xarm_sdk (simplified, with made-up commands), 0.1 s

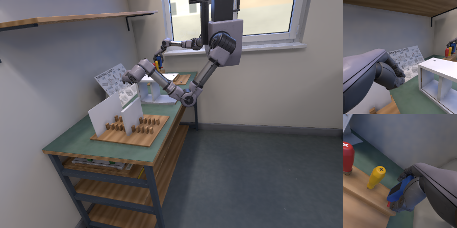R 475 -736 981, 2 -1 -100, 97 -26 3, 64, tips 15 8 125, 24 87 126, 5 87 125, -14 87 122, -36 87 109. L 584 98 1057, -2 -66 -75, -76 50 -42, 0, tips 14 -39 123, 20 -48 125, 5 -50 124, -11 -51 122, -37 -88 109. Base. Camera 312 1281 1417, 4 -88 -47, -99 1 -11
right.set_servo_cartesian([475.1, -736.5, 980.7, 178.5, 0.3, 75.1])
right.set_gripper_position(568)
right.move_thumb(15.1, 7.5, 124.7)
right.move_index(24.1, 86.6, 125.5)
right.move_middle(5.0, 86.7, 125.3)
right.move_ring(-14.4, 86.8, 121.5)
right.move_little(-36.5, 87.1, 109.3)
left.set_servo_cartesian([583.7, 98.3, 1057.4, -151.0, -30.9, -139.3])
left.set_gripper_position(0)
left.move_thumb(13.7, -38.5, 123.3)
left.move_index(20.5, -48.2, 124.8)
left.move_middle(5.0, -49.7, 124.5)
left.move_ring(-11.1, -50.6, 121.6)
left.move_little(-36.7, -88.0, 109.4)
base.move(0.0, 0.0, 0.0)

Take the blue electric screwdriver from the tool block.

right.set_servo_cartesian([475.0, -736.8, 981.4, 178.5, 0.4, 75.1])
right.set_gripper_position(564)
right.move_thumb(15.1, 8.4, 124.7)
right.move_index(24.0, 85.1, 125.5)
right.move_middle(5.0, 85.2, 125.3)
right.move_ring(-14.5, 85.2, 121.5)
right.move_little(-36.1, 85.6, 109.3)
left.set_servo_cartesian([583.2, 98.4, 1057.2, -151.0, -30.9, -139.3])
left.move_thumb(14.6, -42.1, 122.4)
left.move_index(20.5, -50.9, 124.8)
left.move_middle(5.0, -48.7, 124.6)
left.move_ring(-11.5, -50.5, 121.6)
left.move_little(-37.0, -88.3, 109.3)
base.move(0.0, 0.1, 0.0)
